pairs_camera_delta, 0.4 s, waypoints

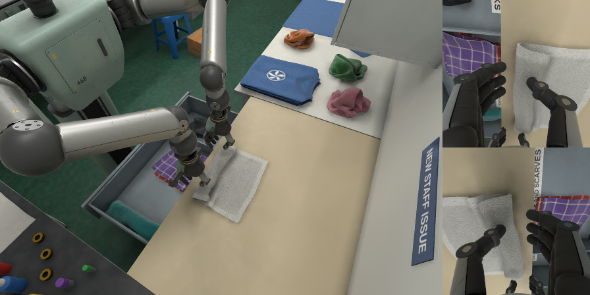R -92 116 841, 5 57 82, -87 -38 32, 32, tips 0 -26 145, 23 24 147, 0 24 147, -23 24 147. L -6 -15 932, 2 59 81, 87 38 -30, 32, tips 0 26 145, 23 -24 147, 0 -24 146, -23 -24 147. Base. Camera 1592, -4 -59 -81

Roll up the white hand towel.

R: position x=+12 y=+22 z=+19 rotation rx=+0.3 ry=-0.4 rz=+0.3 grip=-1 thumb thumb_x=+0 thumb_y=+0 thumb_z=+0 index index_x=+0 index_y=+0 index_z=+0 middle middle_x=+0 middle_y=+0 middle_z=+0 ring ring_x=+0 ring_y=+0 ring_z=+0 | L: position x=+5 y=+18 z=+21 rotation rx=+0.2 ry=-0.2 rz=+0.2 grip=-1 thumb thumb_x=+0 thumb_y=+0 thumb_z=+0 index index_x=+0 index_y=+0 index_z=+0 middle middle_x=+0 middle_y=+0 middle_z=+0 ring ring_x=+0 ring_y=+0 ring_z=+0 | base forward=+0 left=+0 turn_left=+0.0
